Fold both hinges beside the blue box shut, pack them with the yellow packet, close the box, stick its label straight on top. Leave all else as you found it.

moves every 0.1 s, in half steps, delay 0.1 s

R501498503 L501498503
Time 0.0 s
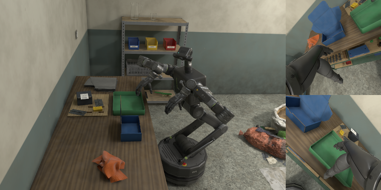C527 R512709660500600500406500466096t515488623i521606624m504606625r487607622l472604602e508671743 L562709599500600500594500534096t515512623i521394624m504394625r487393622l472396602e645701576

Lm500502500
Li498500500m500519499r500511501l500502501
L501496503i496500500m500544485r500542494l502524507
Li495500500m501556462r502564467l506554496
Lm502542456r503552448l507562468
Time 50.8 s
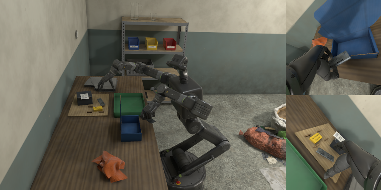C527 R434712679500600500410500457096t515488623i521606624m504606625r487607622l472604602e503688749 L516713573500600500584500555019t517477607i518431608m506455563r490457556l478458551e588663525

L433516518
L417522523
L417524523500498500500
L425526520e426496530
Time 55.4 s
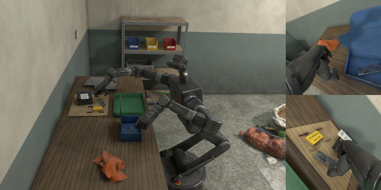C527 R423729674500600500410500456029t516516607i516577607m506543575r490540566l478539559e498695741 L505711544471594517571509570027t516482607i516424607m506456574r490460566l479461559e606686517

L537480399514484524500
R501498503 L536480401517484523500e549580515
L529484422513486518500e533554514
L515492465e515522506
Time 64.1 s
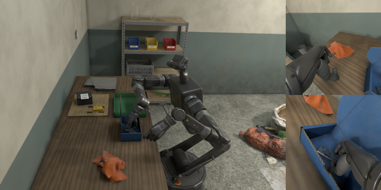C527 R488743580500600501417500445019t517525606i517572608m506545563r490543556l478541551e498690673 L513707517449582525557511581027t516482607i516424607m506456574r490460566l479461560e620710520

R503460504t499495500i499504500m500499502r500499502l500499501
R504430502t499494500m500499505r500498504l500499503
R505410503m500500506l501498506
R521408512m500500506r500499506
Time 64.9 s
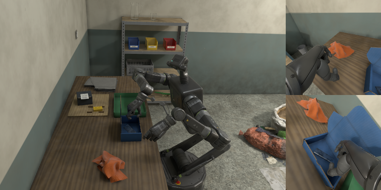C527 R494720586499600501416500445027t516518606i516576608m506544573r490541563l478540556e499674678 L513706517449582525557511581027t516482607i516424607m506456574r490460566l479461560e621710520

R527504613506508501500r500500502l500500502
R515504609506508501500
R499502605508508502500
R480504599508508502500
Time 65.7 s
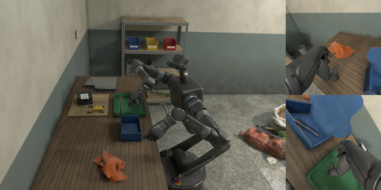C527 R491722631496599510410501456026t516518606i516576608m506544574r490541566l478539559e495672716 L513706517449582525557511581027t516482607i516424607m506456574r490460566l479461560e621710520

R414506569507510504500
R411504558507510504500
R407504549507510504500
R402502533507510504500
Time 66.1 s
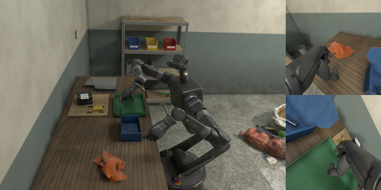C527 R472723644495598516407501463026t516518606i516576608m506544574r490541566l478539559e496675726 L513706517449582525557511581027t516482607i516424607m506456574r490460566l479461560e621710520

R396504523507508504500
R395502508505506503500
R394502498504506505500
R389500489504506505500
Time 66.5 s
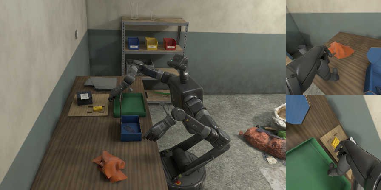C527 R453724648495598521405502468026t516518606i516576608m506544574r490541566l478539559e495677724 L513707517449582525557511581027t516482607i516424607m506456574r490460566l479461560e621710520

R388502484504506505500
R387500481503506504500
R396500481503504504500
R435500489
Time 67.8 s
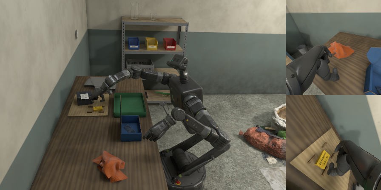C527 R420725644493597525404500474027t516518606i516576608m506544574r490541566l478539559e492681704 L513706517449582525557511581027t516482607i516424607m506456574r490460566l479461560e621710520

Rt501498504i500503505m500500504r500499501
Rt502491513i500512514m499503521r500497512l501498506
Rt502481517i502523517m498525543r499509538l501500526
Rt496474512i504525510m498548544r495544554l497524546
Rt498478505i505515503m499558529r498566542l492559539
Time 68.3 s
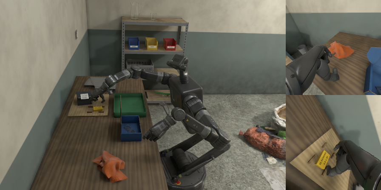C527 R420725644493597525404500474055t518505621i517595625m505554607r489541592l480536576e492681704 L513707517449582525557511581027t516482607i516424607m506456574r490460566l479461560e621710520

Rt500489500i503506499m500535511r499551519l492563517
Rt500495500m500519501r501530500l497539499
Rm500508500r500511498l500514495
Rm500506499l500506497
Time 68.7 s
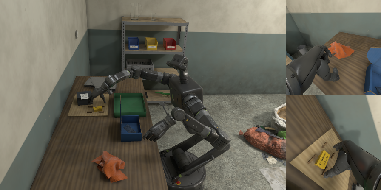C527 R420725644493597525404500474096t516489623i521603625m504602626r488602623l472600605e492681704 L513707517449582525557511581027t516482607i516424607m506456574r490460566l479461560e621710520

hold
hold
hold
hold
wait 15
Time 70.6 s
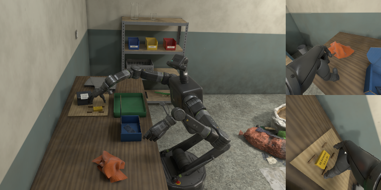C527 R420725644493597525404500474096t515488623i521604625m504607625r487606622l472604602e492681704 L513706517449582525557511581027t516482607i516424607m506456574r490460566l479461560e621710520

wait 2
R506522506t500509502i500497501m500497500r500497500l500498501
R511546506t500510502i500496501m500491500r500492500l501494503
R508552507m500490500r500490500l501493504
R504538505m500495500r500496500
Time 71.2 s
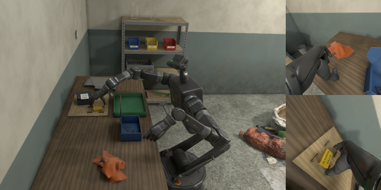C527 R421731645493596525404500474089t515496624i520599626m504601625r487601622l472601604e492683706 L513707517449582525557511581027t516482607i516424607m506456574r490460566l479461560e621710520

R505532503m500497500r500497500l499500500
R504526502l500499501
R502516501t500503500i501506498
R501504503t501515501i500499500m500496500
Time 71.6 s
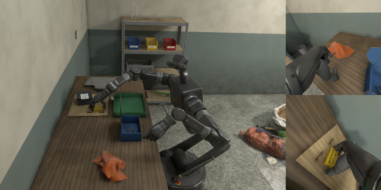C527 R422738645493597525404500474083t515498625i520596627m504596625r487596622l472597606e491687707 L513706517449582525557511581027t516482607i516424607m506456574r490460566l479461560e621710520

Rt500510501i500501500m500498500r500499500
Rt500504500i500502499m500498500r500497500l500499500
Rt500490499i501504498m500502500r500500499l500502499
Rt500489499i501504497r500501500
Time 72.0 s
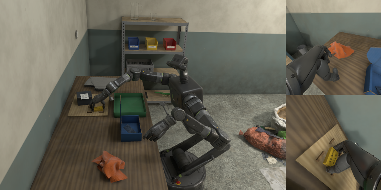C527 R422738645493597525404500474073t515507625i520596627m504594625r487595622l473593608e491687707 L513706517449582525557511581027t516482607i516424607m506456574r490460566l479461560e621710520

Rt500500499i501509497m500495500r500496500l499495501
Rt500502500i500508498m500495500r500494500
R499498502t500503500m500495500r500495500l499494501
Rt500504500m500495500r500495500l500499499
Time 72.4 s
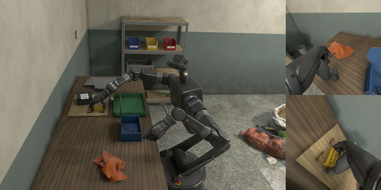C527 R422738645493597525404500474080t515502625i521604625m504591625r487591621l473586610e491687707 L513707517449582525557511581027t516482607i516424607m506456574r490460566l479461560e621710520

R499498502t500503500m500495500r500495500l499501499
R499498502t500503500m500495500r500495500l499502499
R497498501t500499500i500497501m499500500r500502500l499506498
Rt500505500i500495502m500499500l499509498
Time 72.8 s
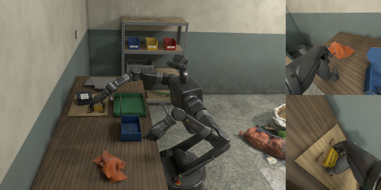C527 R421738645493597525404500474077t515504625i521604625m504587625r487586621l473582611e491687706 L513706517449582525557511581027t516482607i516424607m506456574r490460566l479461560e621710520

R500498500t500510500i500493502m500499500
Rt500512500i500493502m500497500
Rt500509500i500497501m500495499
Rt500508500i500499500m500492499r500499500l500499500
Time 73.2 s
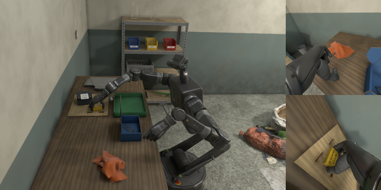C527 R421738644493597525404500474069t516508625i521596627m504589626r487589622l472591609e491687706 L513706517449582525557511581027t516482607i516424607m506456574r490460566l479461560e621710520

Rm501491499
Rt499507500
R501496503
R501492503t499508500i501502499
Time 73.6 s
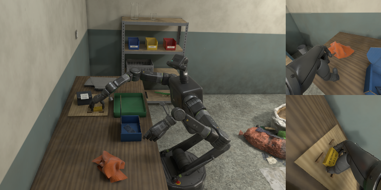C527 R421738644493597525404500474069t516508625i520595627m504588625r487588622l472590609e491687706 L513707517449582525557511581027t516482607i516424607m506456574r490460566l479461560e621710520

hold
R504488502
R504480502
R501464503
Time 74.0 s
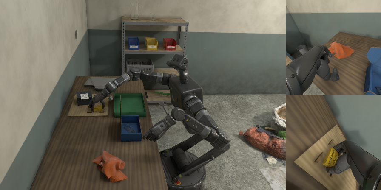C527 R421737644493597525404500474068t515507625i521594628m504588625r487588622l472590609e491687706 L513707517449582525557511581027t516482607i516424607m506456574r490460566l479461560e621710520

R501446503
R502446501
R502466501
hold
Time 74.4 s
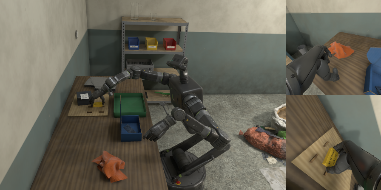C527 R421727644493597525404500474068t515507625i521594628m504588625r487588622l472590609e492682705 L513706517449582525557511581027t516482607i516424607m506456574r490460566l479461560e621710520

hold
hold
R544474511499494502500
R587452516499488502500
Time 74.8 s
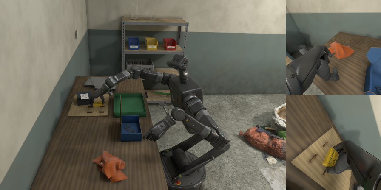C527 R421727644493597525404500473068t515507625i521594628m504588625r487588622l472590609e492682705 L513707517449582525557511581027t516482607i516424607m506456574r490460566l479461560e621710520

R607438522498486499500
R607442521499486497500
R607442518501484498500
R603444516501484498500
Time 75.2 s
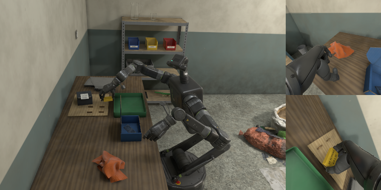C527 R446714648489597524408499462068t515507625i521594628m504588625r487588622l472590609e496673722 L513706517449582525557511581027t516482607i516424607m506456574r490460566l479461560e621710520

R603446509501484498500
R605450501501482498500e520464525
R603454488500478500500t500509500i500504499m500493500
R600458476498476499500
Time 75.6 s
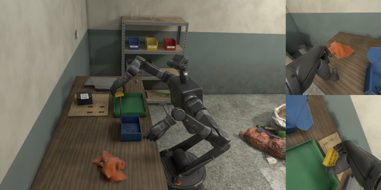C527 R467704647486596522414499449069t515507625i521594627m504588626r487588622l472590609e500666728 L513707517449582525557511581027t516482607i516424607m506456574r490460566l479461560e621710520

R596466462499474497500
R596470450501472498500t500508500i500499500m500494499
R593476439501470498500
R588480432500468500500
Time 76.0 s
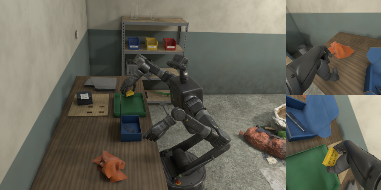C527 R484698639483596520424499435068t516508625i521594628m504588626r487588622l472590609e501662725 L513706517449582525557511581027t516482607i516424607m506456574r490460566l479461560e621710520

R577488426500468500500
R567496420500470500500i500502499
R550504418498472499500e500492429
R534512414498474499500
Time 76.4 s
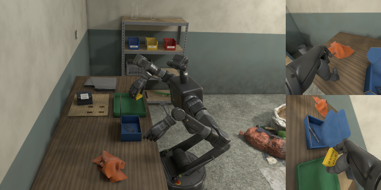C527 R499697622478596516440500420068t516507625i521593628m504587626r487588622l472590609e501659712 L513706517449582525557511581027t516482607i516424607m506456574r490460566l479461560e621710520

R516522413498476499500
R501532407498478499500
R487540404500480500500
R476544402500482500500
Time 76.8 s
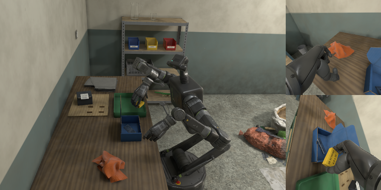C527 R501703599477597512456500410068t516507625i521593628m504587626r487588622l472590609e500663692 L513707517449582525557511581027t516482607i516424607m506456574r490460566l479461560e621710520

R473548400497482501500
R473544408497482501500
R484526443
R495508481
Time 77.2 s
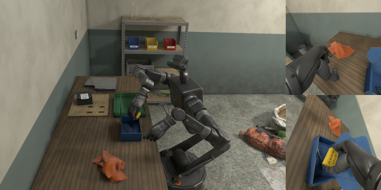C527 R496712582476597509467501406068t516507625i521593628m504587626r487588622l472590609e500669680 L513707517449582525557511581027t516482607i516424607m506456574r490460566l479461560e621710520

hold
hold
hold
R499498502
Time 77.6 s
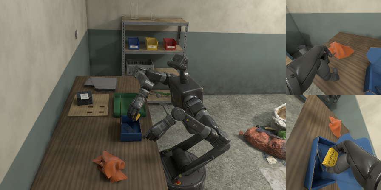C527 R496712581476597508467500406068t516507625i521593628m504587626r487588622l472590609e501671678 L513706517449582525557511581027t516482607i516424607m506456574r490460566l479461560e621710520

hold
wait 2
R500496504
hold
hold
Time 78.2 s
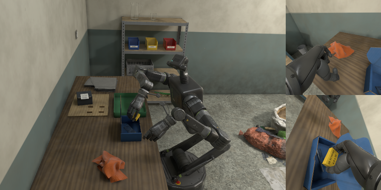C527 R495712581476597508467500406068t516507625i521593628m504587626r487588622l472590609e500671678 L513706517449582525557511581027t516482607i516424607m506456574r490460566l479461560e621710520

hold
R485526498
R471556495
R472574496500498500500t499509499
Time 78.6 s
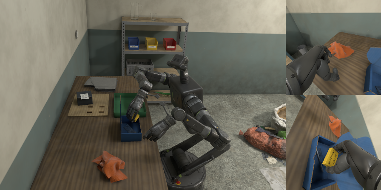C527 R492718580476597509467500406068t516507625i521593628m504587626r487588622l472590609e499674678 L513706517449582525557511581027t516482607i516424607m506456574r490460566l479461560e621710520

R487570499
R499564502
R504554502
R504540502
